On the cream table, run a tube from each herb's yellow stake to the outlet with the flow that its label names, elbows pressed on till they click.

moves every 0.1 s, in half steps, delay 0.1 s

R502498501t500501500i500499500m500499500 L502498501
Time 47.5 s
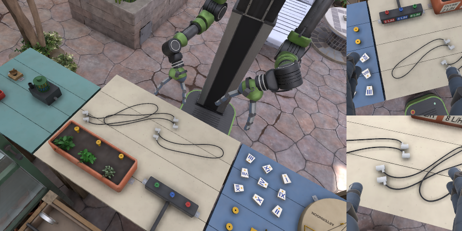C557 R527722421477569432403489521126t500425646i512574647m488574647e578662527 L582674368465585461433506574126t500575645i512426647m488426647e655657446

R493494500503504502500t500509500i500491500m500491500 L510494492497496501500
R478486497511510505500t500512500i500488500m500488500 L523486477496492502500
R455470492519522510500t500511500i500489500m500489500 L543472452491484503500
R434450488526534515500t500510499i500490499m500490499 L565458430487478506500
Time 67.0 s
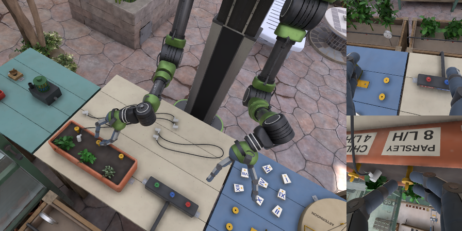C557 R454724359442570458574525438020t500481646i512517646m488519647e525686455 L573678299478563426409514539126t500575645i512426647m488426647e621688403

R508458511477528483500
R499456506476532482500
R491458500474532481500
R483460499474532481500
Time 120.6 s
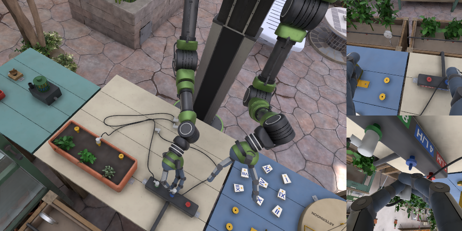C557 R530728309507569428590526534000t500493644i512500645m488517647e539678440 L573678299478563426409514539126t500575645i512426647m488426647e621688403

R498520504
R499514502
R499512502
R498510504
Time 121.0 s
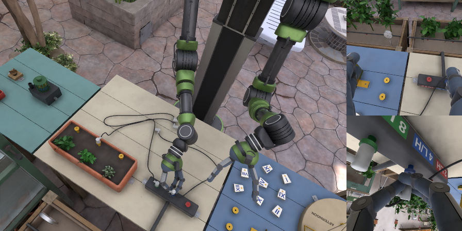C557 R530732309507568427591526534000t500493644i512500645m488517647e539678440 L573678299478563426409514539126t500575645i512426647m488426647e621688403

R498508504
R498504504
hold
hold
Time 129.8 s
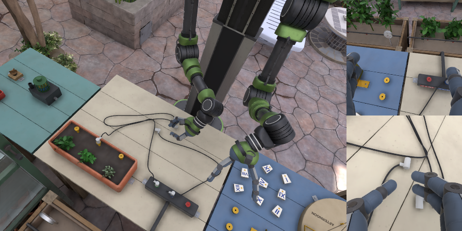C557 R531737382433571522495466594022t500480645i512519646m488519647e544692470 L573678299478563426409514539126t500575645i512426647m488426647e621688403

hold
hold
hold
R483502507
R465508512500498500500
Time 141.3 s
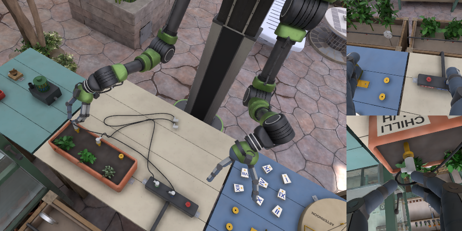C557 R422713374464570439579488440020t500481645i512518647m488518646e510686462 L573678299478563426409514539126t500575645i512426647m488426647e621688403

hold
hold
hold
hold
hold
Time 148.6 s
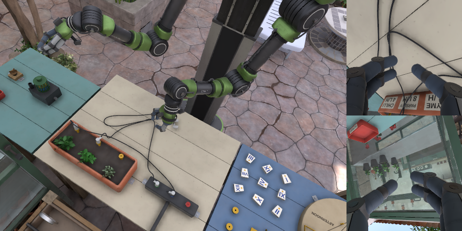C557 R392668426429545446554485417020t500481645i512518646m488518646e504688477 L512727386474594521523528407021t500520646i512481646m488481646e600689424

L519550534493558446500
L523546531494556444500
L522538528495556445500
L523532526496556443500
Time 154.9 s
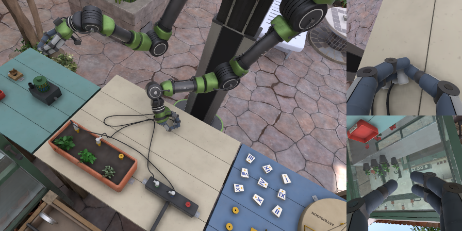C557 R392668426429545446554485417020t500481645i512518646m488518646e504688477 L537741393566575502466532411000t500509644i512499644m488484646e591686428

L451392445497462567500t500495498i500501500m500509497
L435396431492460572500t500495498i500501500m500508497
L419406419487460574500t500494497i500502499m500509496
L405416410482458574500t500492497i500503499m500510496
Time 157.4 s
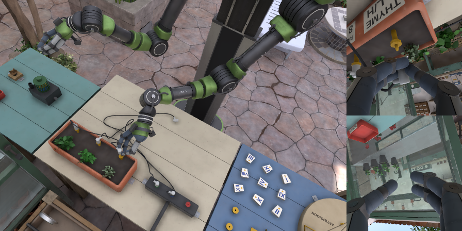C557 R392668426429545446554485417020t500481645i512518646m488518646e504688477 L479715341446569452542473413000t500509644i512498644m488485646e582678417

L505528504
L505528504
L503524504
L504518502
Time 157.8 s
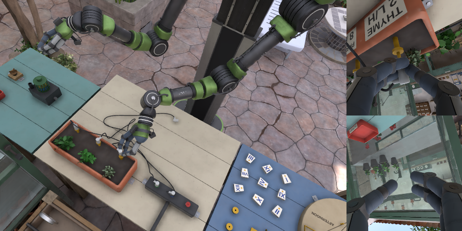C557 R392668426429545446554485417020t500481645i512518646m488518646e504688477 L479719342446569452541472413000t500509644i512498644m488485646e582678417

L504514502
L504512500
L503510499
L502508501
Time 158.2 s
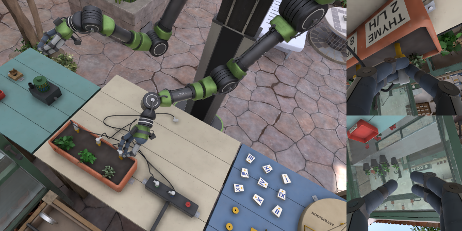C557 R392668426429545446554485417020t500481645i512518646m488518646e504688477 L479722342446569452541472413000t500509644i512498644m488485646e582678417

hold
hold
Lt500495498i500501500m500507498
Lt500493497i500503499m500508497
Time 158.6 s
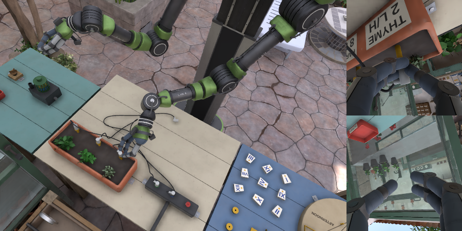C557 R392668426429545446554485417020t500481645i512518646m488518646e504688477 L479722342446569452541472413000t500509644i512498644m488486646e581678417

Lt500492496i500504498m500509497
Lt500487493i500507496m500513495
L503502499t500476486i500516491m500523490
L503506499t500466474i500525483m500533481
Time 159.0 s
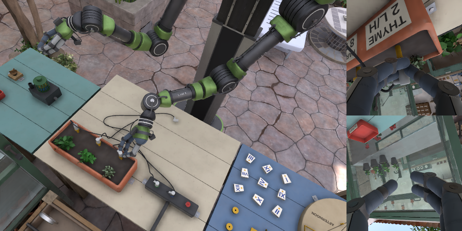C557 R392668426429545446554485417020t500481645i512518646m488518646e504688477 L479723342446569452541472413000t500507643i512500643m488486646e581678417

L503510499m500533481
L502516501t500469477m500533481
L504520502i500519486
L504524502i500518487
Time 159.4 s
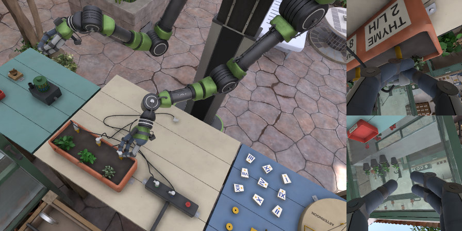C557 R392668426429545446554485417020t500481645i512518646m488518646e504688477 L479723341445569452542472413000t500505642i512506641m488487646e581678417

Lm500534480
Lt500476485i500514491m500526487
L502512501t500491496i500505497m500509497
L502508501t500501500i500499500m500499500
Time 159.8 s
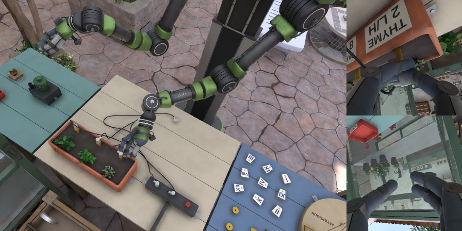C557 R392668426429545446554485417020t500481645i512518646m488518646e504688476 L479724342445568451542472414000t500505642i512506641m488487646e581678417

L500502500t500502500i500498500m500498501
L501496498t500503500i500498499m500496500
L501494498498500499500t500503500i500497499m500495500
L503494499t500511502i500482503m500489500
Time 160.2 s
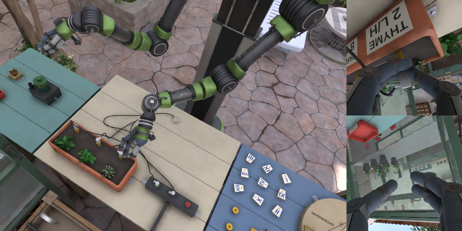C557 R392668426429545446554485417020t500481645i512518646m488518646e504688476 L479725342446569452541472413000t500508642i512503641m488484646e581678417

L510494507t500513503i500479505m500491501
L520494518i500480505m500496501
L529496527t500507502i500485504m500501501
L536496531t500500501i500496501m500504500
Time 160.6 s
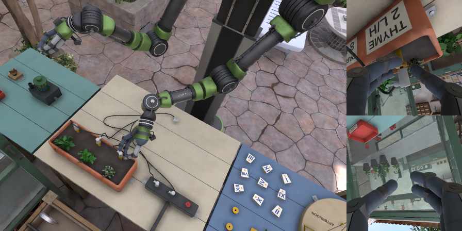C557 R392668426429545446554485417020t500481645i512518646m488518646e504688477 L480724343446569451541471414023t500520644i512484646m488476647e584680419

L544488532504498502500t500499501i500500501m500505500
L548478534506494505500t500493498i500507498m500506498
L543468527513484511500t500499500i500501500m500503500
L531460515519476516500t500492497i500506498m500507498
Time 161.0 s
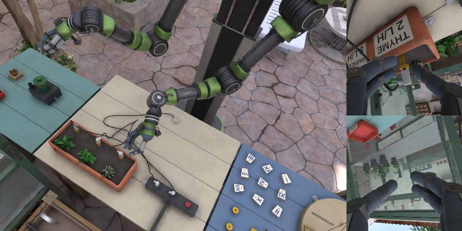C557 R392668426429545446554485417020t500481645i512518646m488518646e504688477 L487722348446569452543474414018t500517644i512483646m488482646e591685422

L516456499524470518500t500502501i500498501m500500501
L504456487526468519500
L492458476525468521500
L482464467525468521500
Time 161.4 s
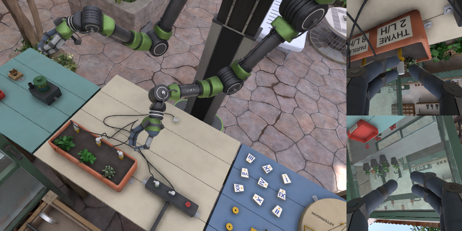C557 R392668426429545446554485417020t500481645i512518646m488518646e504688477 L489716348446570452558489420017t500517645i512483646m488483646e589683421

L469474458527468522500
L459484452526468519500
L456496452523472517500
L460502459518478513500
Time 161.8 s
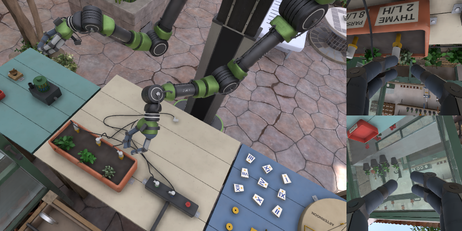C557 R392668426429545446554485417020t500481645i512518646m488518646e504688477 L484712341447570453572508431019t500518645i512482647m488483647e579676414

L475506473512486508500
hold
hold
L504498502
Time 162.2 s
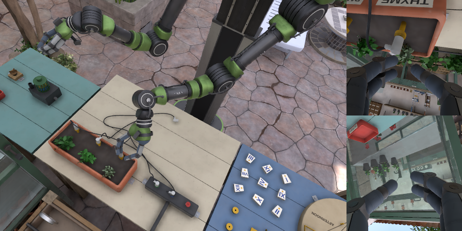C557 R392668426429545446554485417020t500481645i512518646m488518646e504688477 L479713337447571453577516438019t500518645i512482647m488483647e574671411

hold
hold
L501504503
L501512503
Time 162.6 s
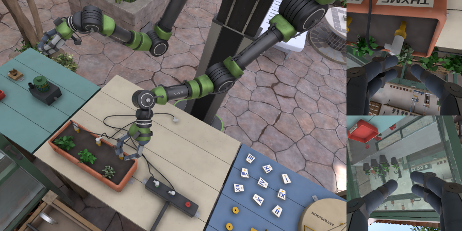C557 R392668426429545446554485417020t500481645i512518646m488518646e504688477 L479713337447571453577516438019t500518645i512482647m488483647e574671411

L501516503
L504518502
L506524501
L508534502
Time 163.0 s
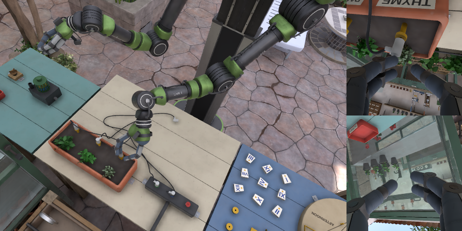C557 R392668426429545446554485417020t500481645i512518646m488518646e504688477 L479714337447570453577516438019t500518645i512482646m488483647e574671411

L510544503i500499501
L512550503
L514554502i500504501
L514556502
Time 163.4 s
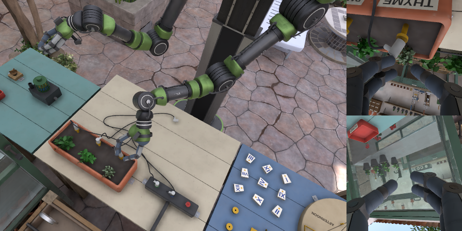C557 R392668426429545446554485417020t500481645i512518646m488518646e504688477 L479715337445568453576518438021t500518645i512478646m488483647e574671411

L514556502i500506502
Li500507502
Li500508502
hold
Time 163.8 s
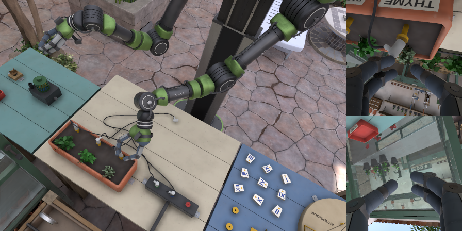C557 R392668427429545445554485417020t500481645i512518646m488518646e504688476 L479715337443568453576520438021t500518645i512478646m488483647e574671411

Li500509502
Li500510502
L511544501
L505526503i500511501
L504514502
L508510497i500511500
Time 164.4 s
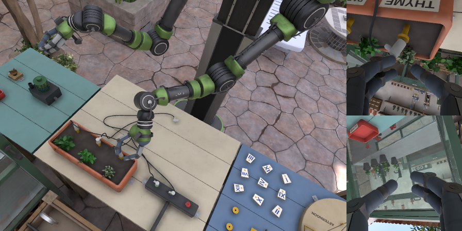C557 R392668427429545446554485417020t500481645i512518646m488518646e504688476 L479715338444569453576519438020t500518645i512480647m488483647e574671411

L514516493
L518530495
L518540500i500508498
L518550504
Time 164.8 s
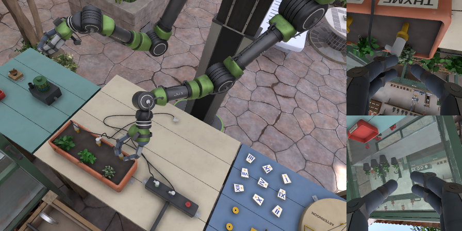C557 R392668426429545446554485417020t500481645i512518646m488518646e504688476 L479714337445569453576518438019t500518645i512482649m488482647e574671411

L518556504i500508497
L516556503i500506498
L514558502i500505499
hold
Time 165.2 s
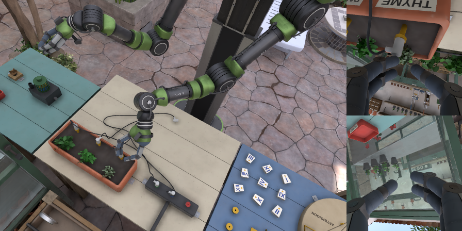C557 R392668427429545446554485417020t500481645i512518646m488518646e504688476 L479716337444568452576519438018t500519645i512484645m488482647e575671411

Li500505501
hold
Li500505502
Li500504502
L514552502
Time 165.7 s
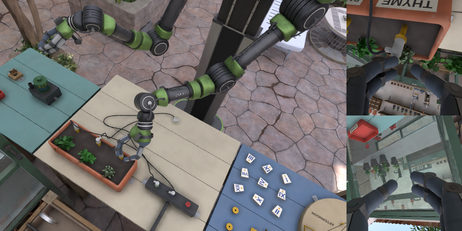C557 R392668426429545445554485417020t500481645i512518646m488518646e504688476 L479716337444568453576519438019t500519645i512483645m488482647e575671411

L513536502i500504503
L508518502
L506504501i500504503
L504490502501502489500t500502500i500503502m500498500
L510482511503510484500i500502501
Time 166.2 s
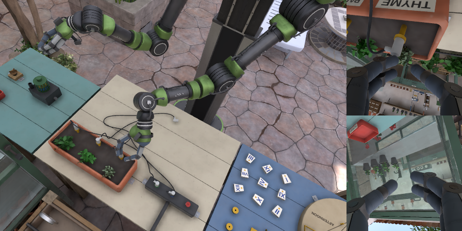C557 R392668426429545446554485417020t500481645i512518646m488518646e504688476 L479715337446570454576517438019t500519645i512483648m488482647e574671411

L517476524507520477500i500501500m500499500
L528472544511534463500i500499499
L537476562517546451500i500497499
L544482579521552443500i500497499
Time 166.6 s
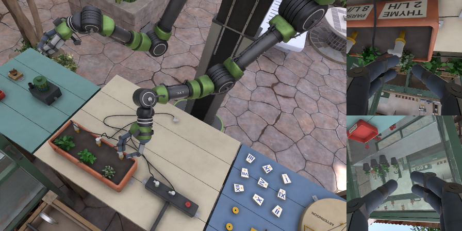C557 R392668426429545446554485417020t500481645i512518646m488518646e504688477 L483712342453581465568508427021t500520645i512484647m488481647e575672412

L550492590522554440500
L555502602523556438500
L561512609525556439500
L566518618525556439500i500499500
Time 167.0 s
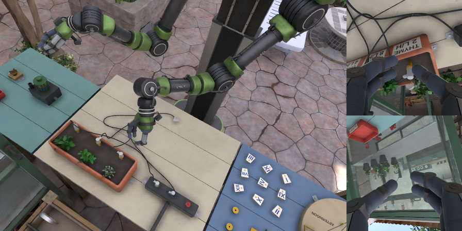C557 R392668426429545446554485417020t500481645i512518646m488518646e504688477 L491712358477596488544499410022t500520645i512482647m488481647e575673414

L570526622525556439500
L572532623525556439500
L571538620525556439500
L571544616525556439500
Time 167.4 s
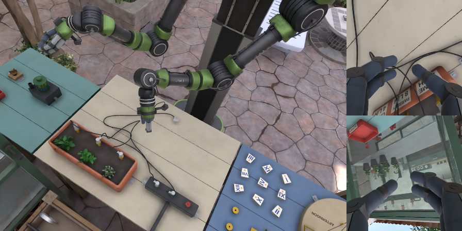C557 R392668426429545446554485417020t500481645i512518646m488518646e504688477 L503717378509600503515502401022t500520645i512481647m488481647e577676420

L568550612525556439500
L565554604523556438500
L562560594523556438500
L558562579525556439500
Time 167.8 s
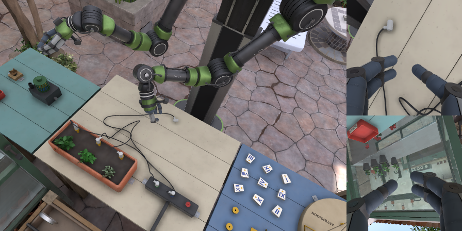C557 R392668426429545446554485417020t500481645i512518646m488518646e504688477 L514725396544589507486515402022t500520645i512481647m488481647e577677427

L551564564523554442500
L543560545520542454500
L535552528513530468500
L524534514
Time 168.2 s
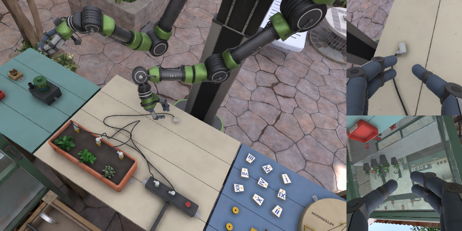C557 R392668426429545446554485417020t500481645i512518646m488518646e504688476 L522735404569572502468532411022t500520645i512481647m488481647e574675430

hold
L507506503501502498500
hold
L502500501
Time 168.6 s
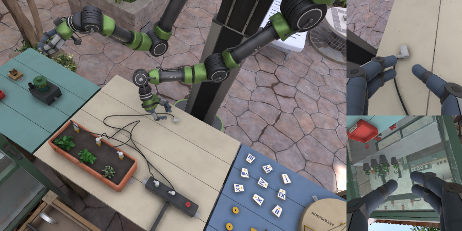C557 R392668426429545446554485417020t500481645i512518646m488518646e504688476 L523737405571570500467534412022t500520645i512481647m488481647e574675431

hold
hold
L518504500
L534508499
L552514498
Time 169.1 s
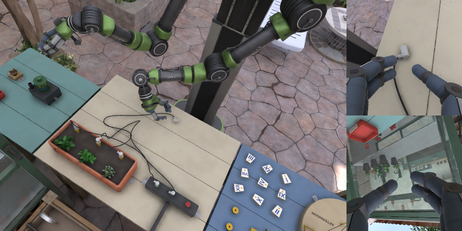C557 R392668426429545446554485417020t500481645i512518646m488518646e504688477 L524738405571570500467534412022t500520645i512481647m488481647e576677431

L560520495500498500500
L564526495
L562532496500498500500
L550536497
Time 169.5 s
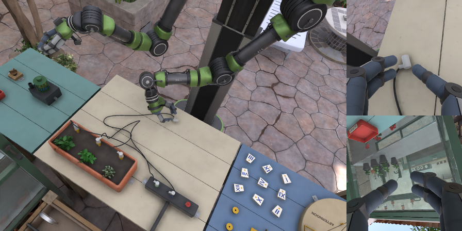C557 R392668426429545446554485417020t500481645i512518646m488518646e504688477 L533741404571570501467534412022t500520645i512481647m488481647e585683431

L537536498
L521532499
L511528501
L506522501
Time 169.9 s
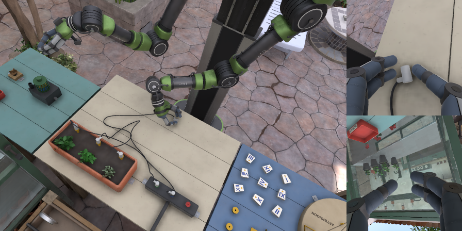C557 R392668426429545446554485417020t500481645i512518646m488518646e504688477 L539747404571570501468535412022t500520645i512481647m488481647e588685431

L502516501
L504512502
Lt500498501i500506500m500505500
hold
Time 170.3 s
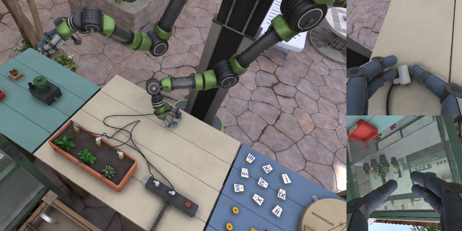C557 R392668426429545446554485417020t500481645i512518646m488518646e504688476 L538748403571570501468534412019t500518644i512481647m488481647e588684431

Lt500499502i500506500m500505500
Lt500499502i500506500m500506500
Lt500499502i500506500m500506500
Lt500498501i500506499m500501499
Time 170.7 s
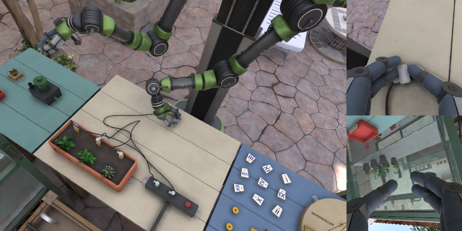C557 R392668426429545446554485417020t500481645i512518646m488518646e504688477 L538749403571570501468534412009t500513644i512488647m488486647e588684431

Lt500503501i500506499m500500499
Lt500499500i500503499m500506498
Lt500493497i500506497m500512496
Lt500487494i500509495m500517494
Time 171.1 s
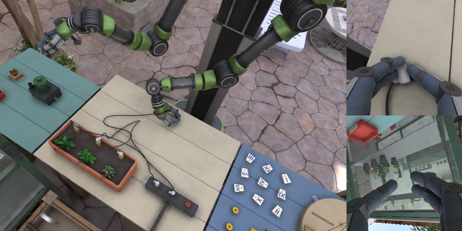C557 R392668426429545446554485417020t500481645i512518646m488518646e504688477 L538749403571570501468534412005t500512644i512494646m488486647e588684431

Lt500486494i500510495m500517494
Lt500488494m500517493
Lt500489495i500504498
hold
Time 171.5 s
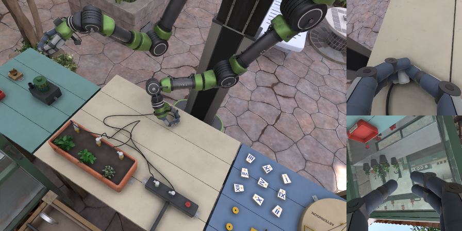C557 R392668426429545446554485417020t500481645i512518646m488518646e504688477 L538749404571570501468534412000t500509643i512501643m488486647e588684431

hold
L505490503
L506474501499498502500
L508448493500494509500
L509426480499488521500t500494498i500499500m500514495
